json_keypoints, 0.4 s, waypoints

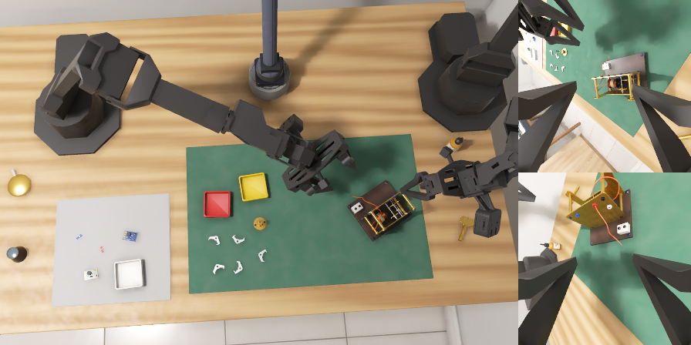R 280 131 99, 15 68 -72, 43 -70 -56, 66. L 331 267 158, 0 -58 -82, -23 79 -56, 66. Camera 530 -54 1071, -27 1 -96, 6 100 0
{"right": {"points": [261.4, 50.3, 185.9, 261.1, 161.5, 123.6, 298.5, 101.1, 75.0]}, "left": {"points": [330.5, 336.4, 256.0, 320.7, 300.8, 134.1, 340.6, 232.9, 182.4]}}

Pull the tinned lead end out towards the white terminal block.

{"right": {"points": [269.4, 42.9, 216.8, 270.7, 155.5, 157.0, 307.4, 95.8, 107.2]}, "left": {"points": [330.8, 336.6, 256.0, 321.0, 300.8, 134.1, 340.8, 232.9, 182.6]}}
